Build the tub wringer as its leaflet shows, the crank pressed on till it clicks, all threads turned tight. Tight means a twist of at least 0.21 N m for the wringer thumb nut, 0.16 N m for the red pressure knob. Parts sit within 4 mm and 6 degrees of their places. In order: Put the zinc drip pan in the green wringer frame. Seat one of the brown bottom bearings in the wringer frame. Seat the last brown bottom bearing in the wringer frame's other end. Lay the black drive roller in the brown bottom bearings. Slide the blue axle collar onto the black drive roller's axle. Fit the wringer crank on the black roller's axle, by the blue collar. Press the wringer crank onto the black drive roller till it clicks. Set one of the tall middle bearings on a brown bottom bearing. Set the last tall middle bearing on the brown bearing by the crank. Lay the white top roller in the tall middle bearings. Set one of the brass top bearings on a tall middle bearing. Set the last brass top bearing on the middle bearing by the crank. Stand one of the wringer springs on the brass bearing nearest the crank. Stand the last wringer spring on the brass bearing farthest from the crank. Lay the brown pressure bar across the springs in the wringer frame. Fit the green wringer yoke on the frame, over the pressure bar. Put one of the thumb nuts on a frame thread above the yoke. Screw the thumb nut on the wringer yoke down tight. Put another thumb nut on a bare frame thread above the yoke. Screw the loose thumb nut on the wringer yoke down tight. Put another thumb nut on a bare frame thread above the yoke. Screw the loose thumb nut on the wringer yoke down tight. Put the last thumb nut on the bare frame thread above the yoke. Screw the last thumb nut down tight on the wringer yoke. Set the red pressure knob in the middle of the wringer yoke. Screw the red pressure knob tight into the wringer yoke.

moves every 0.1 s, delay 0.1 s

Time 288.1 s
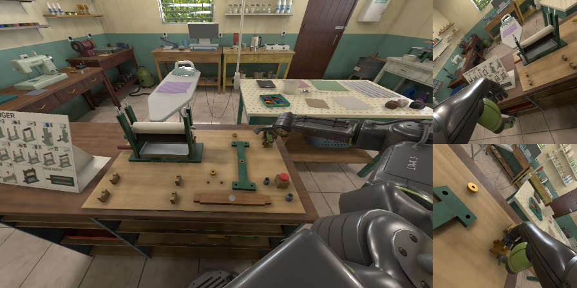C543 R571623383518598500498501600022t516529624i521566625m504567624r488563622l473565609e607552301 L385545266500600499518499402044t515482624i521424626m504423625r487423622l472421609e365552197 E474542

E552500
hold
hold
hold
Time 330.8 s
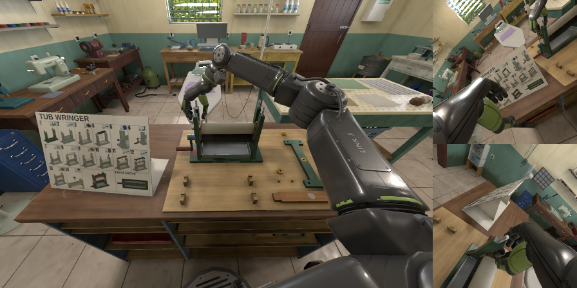C543 R478573371502600500400502499034t515522625i521571625m504571625r488572621l473574609e553537323 L394545284500600499501499400044t515482624i521424626m504423625r487423622l472421609e363552219 E484542

R507462496500503500500
R514465492500507500500e511479494
R527473485500515500500
R538481479500522500500
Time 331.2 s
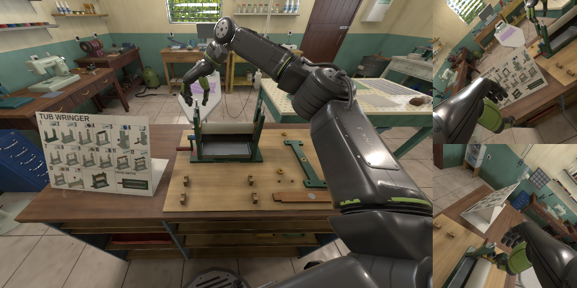C543 R481556369502600500400502507034t515522625i521572625m504571625r488572621l473574609e560527320 L394545284500600499501499400044t515482624i521424626m504423625r487423622l472421609e363552219 E484542

R545485475500525500500
R546487473500526501500
R545487473500526501500
R544488473499526500500e544492471
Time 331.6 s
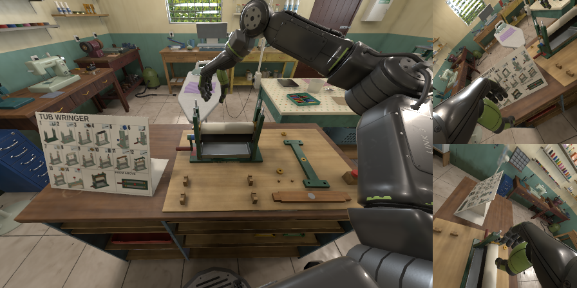C543 R497551360501600500408501539034t515522625i521572625m504571625r488572621l473574609e579524313 L394545284500600499501499400044t515482624i521424626m504423625r487423622l472421609e362552219 E484542

R545490473499523500500e540495470
R545492473499520500500
R546494474499516500500
R547495473500513499500
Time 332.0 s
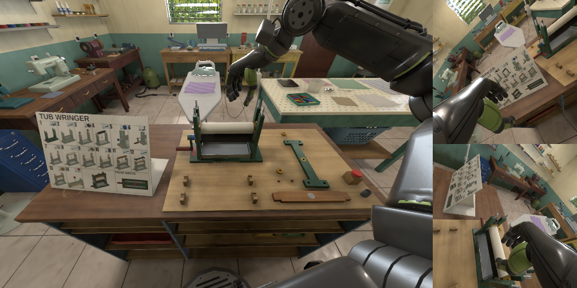C543 R516546349501600500427501568034t515522625i521572625m504571625r488572621l473574609e597523300 L394545284500600499501499400044t515482624i521424626m504423625r487423622l472421609e363552220 E484542

R547497473500511499500
R546498473499509500500
R546498473499508500500
R545498474499508499500
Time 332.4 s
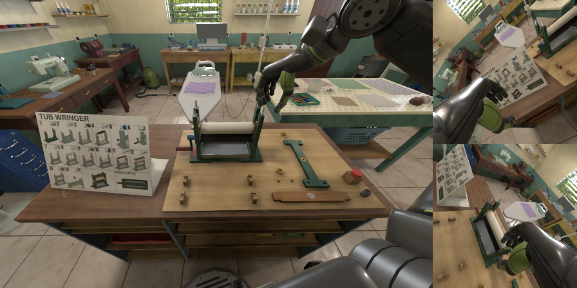C543 R536545338500600500440500580034t515522625i521572625m504571625r488572621l473574609e611531288 L394545284500600499501499400044t515482624i521424626m504423625r487423622l472421609e362552220 E484542

R537498478500507499500
R528499484500505499500
R515499491
hold
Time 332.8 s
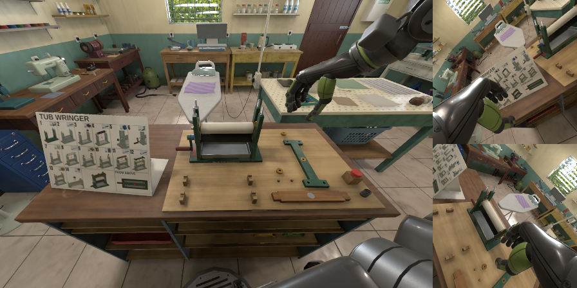C543 R551545329500600500449500586034t515522625i521572625m504571625r488572621l473574609e618540278 L394545284500600499501499400044t515482624i521424626m504423625r487423622l472421609e362552220 E484542

hold
R500499500499500500500
hold
hold
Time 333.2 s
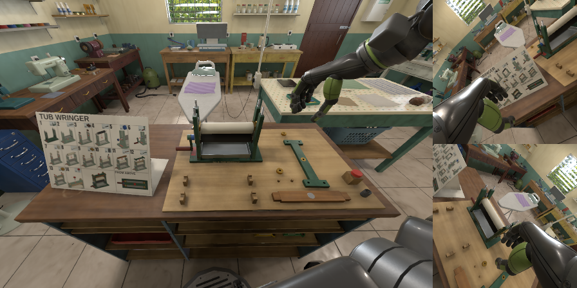C543 R553545328501600499449501586034t515522625i521572625m504571625r488572621l473574609e619540278 L394545284500600499501499400044t515482624i521424626m504423625r487423622l472421609e362552220 E484542

B499494495
B498482485
B496469474
B494458464
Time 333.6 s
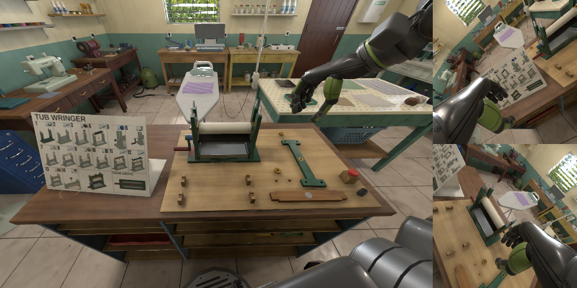C542 R553545328501600499449502586034t515522625i521572625m504571625r488572621l473574609e621540278 L394546284501600499501499400044t515482624i521424626m504423625r487423622l472421609e365552221 E484542

B493450458
B492446454
B492445453
B492450457
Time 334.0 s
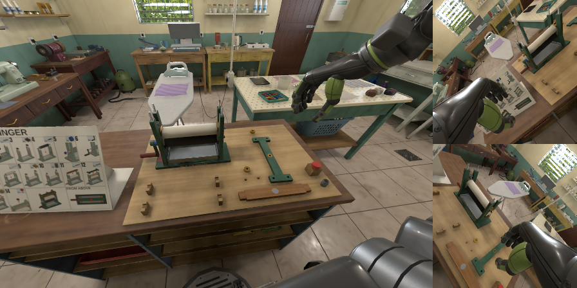C543 R554545328500600499449501586034t515522625i521572625m504571625r488572621l473574609e619541277 L394545284500600499501499400044t515482624i521424626m504423625r487423622l472421609e362552220 E484542

B494457463
B495467471
B497478481
B499490492
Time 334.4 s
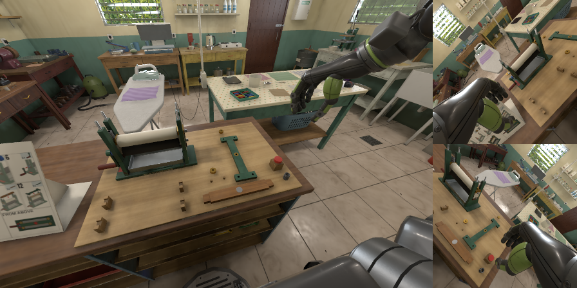C543 R552545328500600499449501586034t515522625i521572625m504571625r488572621l473574609e617540278 L393545284500600499501499400044t515482624i521424626m504423625r487423622l472421609e361552219 E484542

B501491493
B503482485
B504468473
B505457464
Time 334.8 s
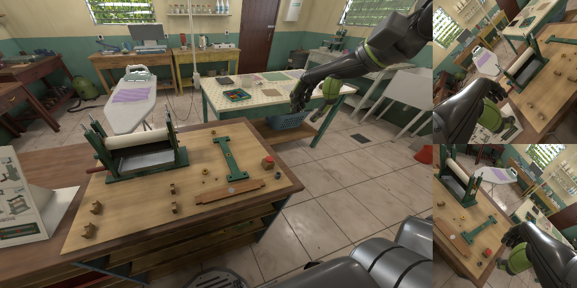C542 R553544328502600499449501586034t515522625i521572625m504571625r488572621l473574609e621540279 L394546284501600499501499400044t515482624i521424626m504423625r487423622l472421609e365552221 E484542

B506448457
B506445455
B505445455
B505451459
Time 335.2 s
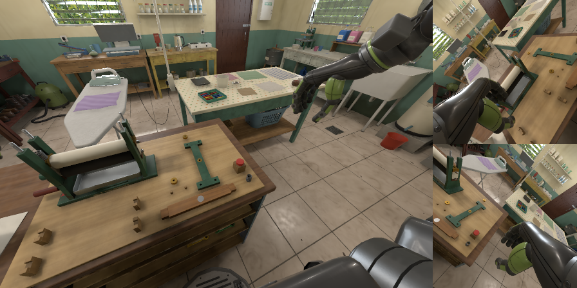C543 R554546328500600498449501586034t515522625i521572625m504571625r488572621l473574609e619541277 L395545284500600499501499400044t515482624i521424626m504423625r487423622l472421609e362552221 E484542

B505458464
B503469473
B502481483
hold
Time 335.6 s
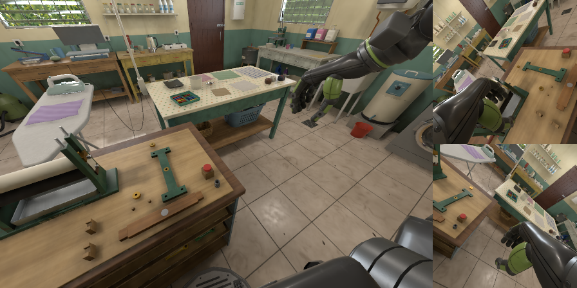C543 R552545328500600499449501586034t515522625i521572625m504571625r488572621l473574609e617540277 L393545284500600499501499400044t515482624i521424626m504423625r487423622l472421609e361552219 E484542

hold
hold
hold
hold
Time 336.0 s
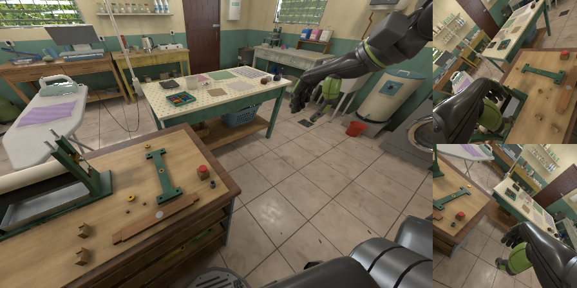C543 R552545328501600499449501586034t515522625i521572625m504571625r488572621l473574609e619540278 L393545284500600499501499400044t515482624i521424626m504423625r487423622l472421609e363552219 E484542

hold
hold
hold
hold
